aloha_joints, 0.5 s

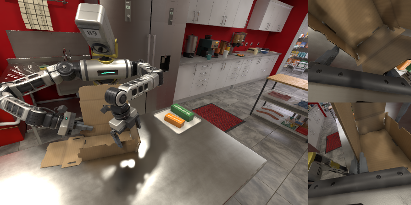R joints 44 70 -55 117 -49 48 -66, 380 -132 1030, 7 90 -42, 100 -9 -2, 3. L joints 98 0 -94 56 -87 104 -94, 511 26 1052, -5 24 -97, -51 83 24, 110. Torso joints 452. Base. Camera 979 -97 1495, -78 38 -49, 39 92 8
[1.710, 0.001, -1.644, 0.980, -1.510, 1.821, -1.639, 1.00, 0.769, 1.230, -0.954, 2.035, -0.858, 0.844, -1.160, 0.02, 0.452, 0.000, 0.000, 0.000]

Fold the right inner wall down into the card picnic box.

[1.744, 0.096, -1.592, 1.066, -1.491, 1.755, -1.080, 1.00, 0.764, 1.232, -0.953, 2.042, -0.865, 0.838, -1.177, 0.00, 0.452, 0.000, 0.000, 0.000]
